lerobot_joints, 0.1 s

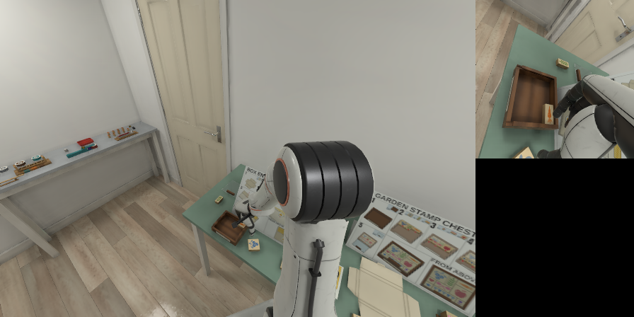R joints 12 11 138 -99 -8 80, 502 -59 83, -10 -12 -99, 97 19 -12, 44, tips 21 21 176, 22 111 178, 9 62 105, -14 57 94, -30 55 85. Torso joints 581. Base. Camera 26 131 845, 78 -24 -57, -29 -96 0
{"j1.pos": 12.2, "j2.pos": 10.8, "j3.pos": 138.2, "j4.pos": -99.2, "j5.pos": -8.3, "j6.pos": 79.8, "grip.pos": 32, "thumb_x.pos": 21.2, "thumb_y.pos": 21.4, "thumb_z.pos": 176.5, "index_x.pos": 21.5, "index_y.pos": 111.3, "index_z.pos": 178.2, "middle_x.pos": 9.2, "middle_y.pos": 61.6, "middle_z.pos": 105.5, "ring_x.pos": -13.9, "ring_y.pos": 57.4, "ring_z.pos": 94.2, "little_x.pos": -30.5, "little_y.pos": 55.3, "little_z.pos": 84.6, "t1.pos": 580.6, "forward.pos": 0.0, "left.pos": 0.0, "turn_left.pos": 0.0}

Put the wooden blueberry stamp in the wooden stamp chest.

{"j1.pos": 20.1, "j2.pos": 13.1, "j3.pos": 135.3, "j4.pos": -105.9, "j5.pos": -26.5, "j6.pos": 74.1, "grip.pos": 32, "thumb_x.pos": 21.9, "thumb_y.pos": 21.2, "thumb_z.pos": 176.4, "index_x.pos": 21.5, "index_y.pos": 111.4, "index_z.pos": 178.2, "middle_x.pos": 9.2, "middle_y.pos": 61.6, "middle_z.pos": 105.6, "ring_x.pos": -14.0, "ring_y.pos": 57.3, "ring_z.pos": 93.3, "little_x.pos": -30.3, "little_y.pos": 55.2, "little_z.pos": 85.1, "t1.pos": 580.6, "forward.pos": 0.1, "left.pos": 0.0, "turn_left.pos": 0.0}
